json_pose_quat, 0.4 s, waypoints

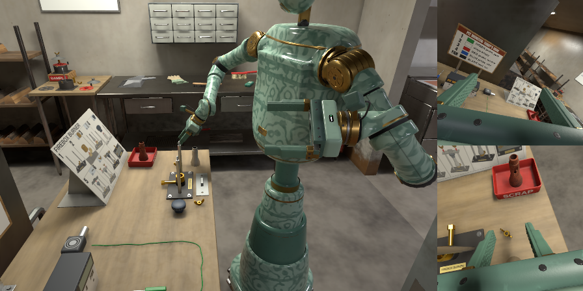R 365 -367 132, 58 -22 -78, -34 -94 1, 52. L 389 413 527, 83 -56 -7, -50 -78 37, 110. Base. Camera 691 843 757, -35 -81 -47, -92 40 1
{"right": {"position": [0.365, -0.367, 0.132], "rotation": [0.062, 0.931, -0.159, 0.322], "gripper": 0.052}, "left": {"position": [0.389, 0.413, 0.527], "rotation": [0.320, 0.727, -0.080, 0.603], "gripper": 0.110}, "base": [0.000, 0.000, 0.000]}

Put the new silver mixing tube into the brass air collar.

{"right": {"position": [0.305, -0.333, 0.124], "rotation": [0.056, 0.935, -0.142, 0.321]}, "left": {"position": [0.389, 0.413, 0.528], "rotation": [0.319, 0.727, -0.080, 0.603]}}
